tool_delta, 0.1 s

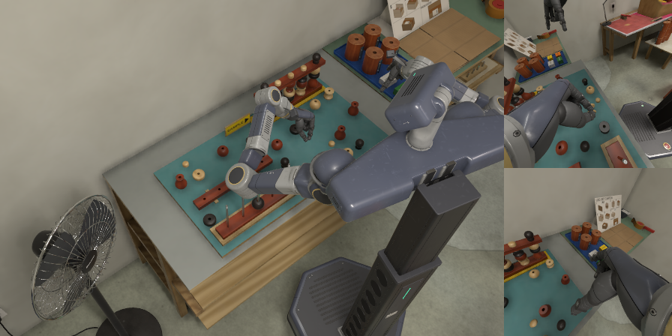R 508 1322 1331, -38 91 14, 36 0 93, 72, tips 15 -12 123, 15 106 124, 6 43 74, -10 40 66, -22 39 60. L 210 1399 1114, 22 91 -34, -84 0 -55, 0, tips 15 -39 124, 17 -52 126, 6 -44 74, -10 -41 66, -21 -39 59. Base. Camera 1650, 1 82 57, 100 -1 0

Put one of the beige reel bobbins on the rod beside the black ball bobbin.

R500500500500500500499t500500500i500500500m500500501r500500500l500500500 L497494508498494491500t500507500i500491500m500500500r500500500l501500500 B500500500
